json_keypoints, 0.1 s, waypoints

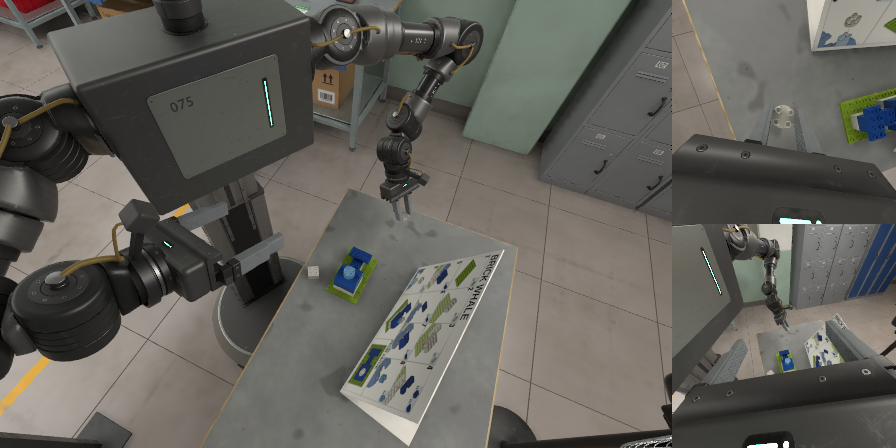R 337 -80 1328, -19 93 -31, 94 26 22, 110. L 264 404 899, 44 0 -90, -1 -100 0, 30. Base. Camera 620 -146 1715, -45 36 -82, 60 80 3
{"right": {"points": [359.8, -191.5, 1366.0, 276.4, -96.7, 1314.1, 398.5, -62.7, 1342.9]}, "left": {"points": [211.6, 404.7, 1007.5, 263.6, 379.0, 899.4, 264.3, 429.4, 899.5]}, "base": [0.0, 0.0, 0.000]}

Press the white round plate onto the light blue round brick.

{"right": {"points": [360.0, -191.6, 1365.9, 276.7, -96.9, 1314.0, 398.8, -62.8, 1342.9]}, "left": {"points": [233.8, 382.0, 1044.8, 283.3, 361.6, 937.0, 287.1, 381.4, 936.8]}, "base": [0.1, 0.0, 0.000]}
